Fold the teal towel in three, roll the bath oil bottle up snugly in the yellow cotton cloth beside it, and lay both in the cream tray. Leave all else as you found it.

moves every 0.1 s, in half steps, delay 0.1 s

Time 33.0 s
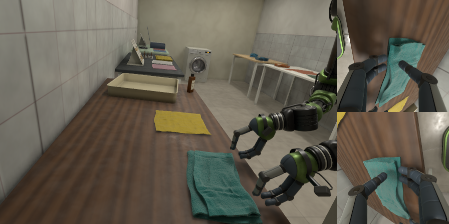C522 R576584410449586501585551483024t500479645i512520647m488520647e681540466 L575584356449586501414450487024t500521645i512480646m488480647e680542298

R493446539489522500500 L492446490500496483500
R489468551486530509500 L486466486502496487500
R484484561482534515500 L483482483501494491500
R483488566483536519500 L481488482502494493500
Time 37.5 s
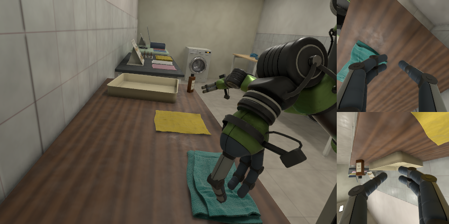C522 R564568538438550561430501428024t500479645i512520647m488520647e658550442 L538560332500600500418500443024t500521645i512480646m488480647e627547338

B492446502
B492442502
B491438502
B491435503
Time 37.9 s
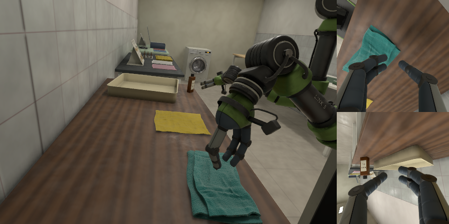C522 R566568560438550560431500428024t500479645i512520647m488520647e660550467 L541559354500600500418500443024t500521645i512480646m488480647e630547362

B491434503
B491435502
B491437502
B492441502
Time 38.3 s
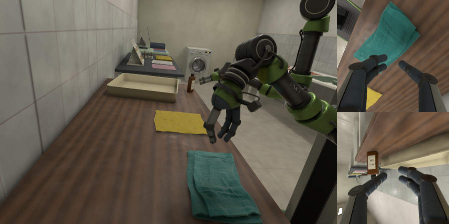C522 R568569591437550559431500427024t500479645i512520647m488520647e663550496 L544559386500600500418500442024t500521645i512480646m488480647e633547390

B492446502
B493452502
B494460502
B496468501
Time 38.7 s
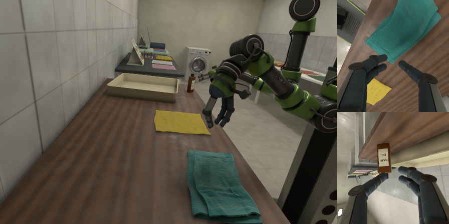C522 R569569611437550559432500427024t500479645i512520647m488520647e665550517 L547559405500600500419500442024t500521645i512480646m488480647e636547411

B497478501
B498488500
hold
hold
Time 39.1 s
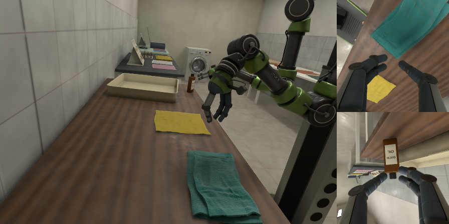C522 R570568615437550559432500427024t500479645i512520647m488520647e666550523 L547559409500600500419500442024t500521645i512480646m488480647e636547418

hold
hold
hold
R503508508500498500500t500497500i500503500m500503500
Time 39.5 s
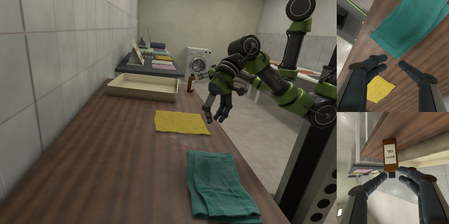C522 R570568614437550559432500427024t500479645i512520647m488520647e665550523 L547559408500600500419500442024t500521645i512480646m488480647e636547418

R503516509500496500500t500488500i500511500m500512500
R502526512500494500500t500480500i500519500m500520500
R503532514500494500500t500477500i500523500m500523500
R501532515499494503500t500484500
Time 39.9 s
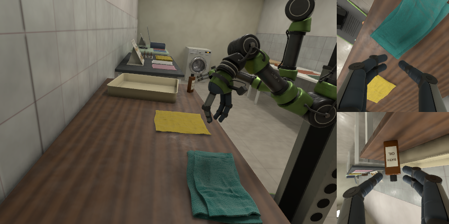C522 R570573617435550557434500425065t500458646i512540647m488540647e665550523 L547559409500600500419500442024t500521645i512480646m488480647e636547418

R503526514499494503500
R503516509
R503508503500498500500
hold
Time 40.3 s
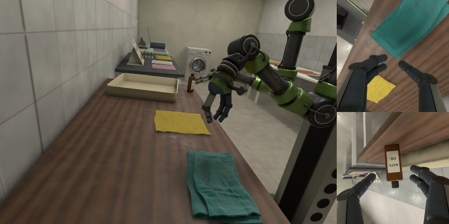C522 R570576619433550555436499423076t500453646i512546647m488545647e665550523 L547559409500600500419500442024t500521645i512480646m488480647e636547418

hold
R502498499
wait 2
R502496499
hold
R502496499
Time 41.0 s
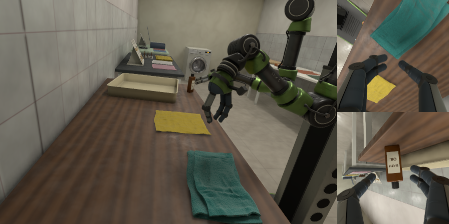C522 R570576619433550555436500423076t500453646i512546647m488545647e665550523 L547559409500600500419500442024t500521645i512480646m488480647e636547418

hold
hold
R499502503
R494506506
R484512516
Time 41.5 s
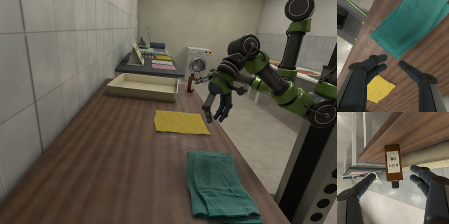C522 R569576619433550555436500423076t500453646i512546647m488546647e664550523 L547559409500600500419500442024t500521645i512480646m488480647e636547418

R476516523
R471522527
R467524528
R466526530
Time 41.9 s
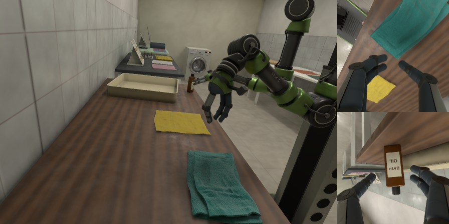C522 R564580623433550555436500423076t500453646i512546647m488546647e659551527 L547559409500600500419500442024t500521645i512480646m488480647e636547418

R466526530
R468524530
R470522525
R477516520
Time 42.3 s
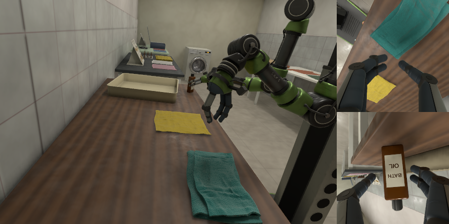C522 R558585629433550555436500423076t500453646i512546647m488546647e652551532 L547559409500600500419500442024t500521645i512480646m488480647e636547418

R486512513
hold
hold
R500498500
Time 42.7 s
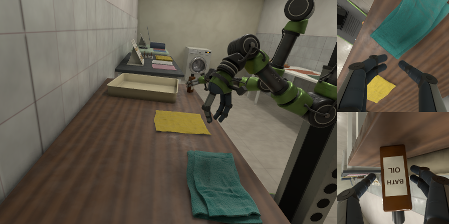C522 R556587631433550555436500423076t500453646i512546647m488546647e650550534 L547559409500600500419500442024t500521645i512480646m488480647e636547418

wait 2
Rt500504500i500496500m500496500
Rt500512500i500488500m500488500
hold
Rt500512500i500488500m500488500
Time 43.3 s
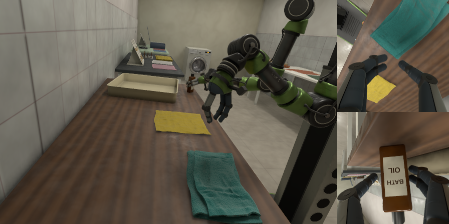C522 R556587631433550555436500423059t500462646i512538647m488537647e650550534 L547559409500600500419500442024t500521645i512480646m488480647e636547418

Rt500508500m500497500
Rt500503499i500497499m500497499
Rt500509497i500493498m500492498
Rt500517494i500487496m500486496
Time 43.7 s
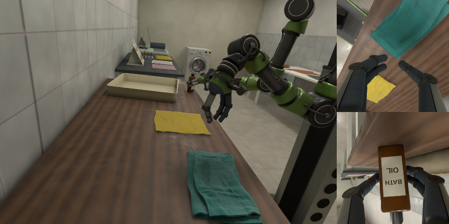C522 R556587631433550555436500423049t500468645i512533647m488533646e650550534 L547559409500600500419500442024t500521645i512480646m488480647e636547418

Rt500518495i500486497m500485497
Rt500521494i500482496m500482496
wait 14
R503496497
hold
hold
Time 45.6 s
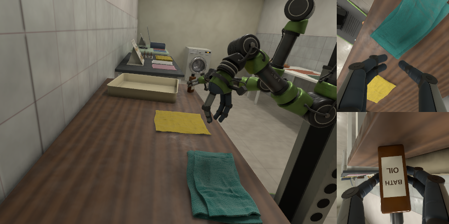C522 R556587631433550555436500423046t500469644i512532646m488532646e650550534 L547559409500600500419500442024t500521645i512480646m488480647e636547418

hold
R501486497
R501472497
R502448499
